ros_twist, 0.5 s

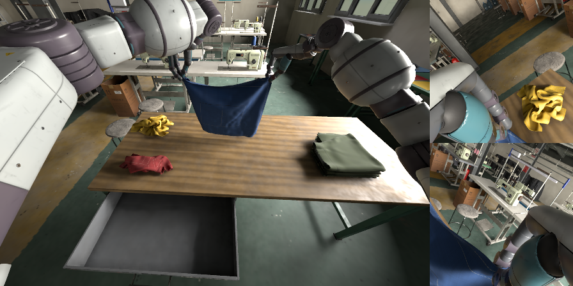R 885 -262 1210, 18 22 -96, 81 52 27, 0, tips 21 49 153, 31 63 155, 8 60 154. L 894 155 1219, 5 8 -100, -15 -99 -8, 0, tips 18 -57 151, 30 -66 155, 3 -63 156. Base. Head 0 45. Camera 183 0 1471, 71 0 -71, 0 -100 0

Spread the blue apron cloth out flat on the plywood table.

right_twist: {linear: {x: 0.001, y: 0.000, z: -0.007}, angular: {x: -0.01, y: 0.02, z: 0.02}}
right_gripper: {position: 0.000}
right_thumb: {thumb_x: 0.000, thumb_y: 0.000, thumb_z: 0.000}
right_index: {index_x: 0.000, index_y: 0.000, index_z: 0.000}
right_middle: {middle_x: 0.000, middle_y: 0.000, middle_z: 0.000}
left_twist: {linear: {x: 0.001, y: 0.001, z: -0.007}, angular: {x: -0.10, y: 0.06, z: 0.18}}
left_gripper: {position: 0.000}
left_thumb: {thumb_x: 0.000, thumb_y: 0.000, thumb_z: 0.000}
left_index: {index_x: 0.000, index_y: 0.000, index_z: 0.000}
left_middle: {middle_x: 0.000, middle_y: 0.000, middle_z: 0.000}
cmd_vel: {linear: {x: 0.000, y: 0.000}, angular: {z: 0.000}}
head: {pan: 0.00, tilt: 0.00}
